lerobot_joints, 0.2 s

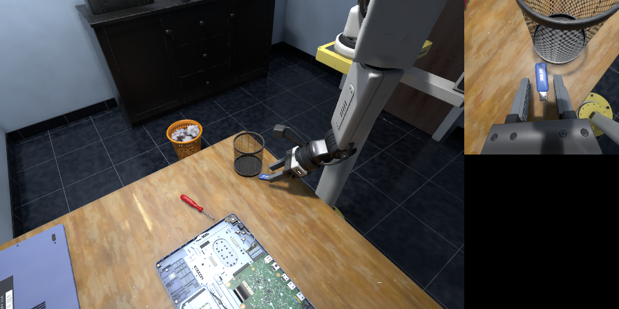R joints -34 68 128 -114 50 21, 398 34 29, 48 -52 -71, -73 -68 0, 31. Camera 722 338 551, -38 -58 -72, -83 56 -2
{"j1.pos": -33.9, "j2.pos": 68.3, "j3.pos": 127.8, "j4.pos": -113.6, "j5.pos": 49.5, "j6.pos": 21.0, "grip.pos": 46}

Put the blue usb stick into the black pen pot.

{"j1.pos": -33.8, "j2.pos": 70.3, "j3.pos": 126.4, "j4.pos": -114.1, "j5.pos": 49.7, "j6.pos": 21.7, "grip.pos": 46}
